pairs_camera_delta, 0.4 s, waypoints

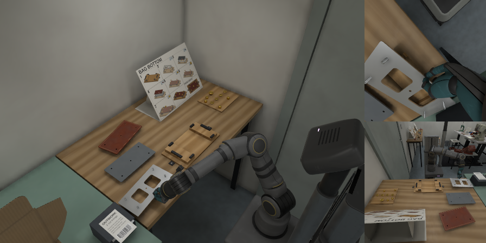R -120 277 1135, -77 -11 63, 22 88 42, 0, tips 20 57 91, 20 64 106, 4 29 66. Base. Camera 1006, 1 -76 -65

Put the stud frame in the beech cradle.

position x=+3 y=-17 z=-14 rotation rx=-1.5 ry=-2.9 rz=+3.4 thumb thumb_x=+1 thumb_y=+10 thumb_z=-9 index index_x=-1 index_y=-14 index_z=-2 middle middle_x=+0 middle_y=+0 middle_z=+0 | base forward=+0 left=+1 turn_left=+0.0
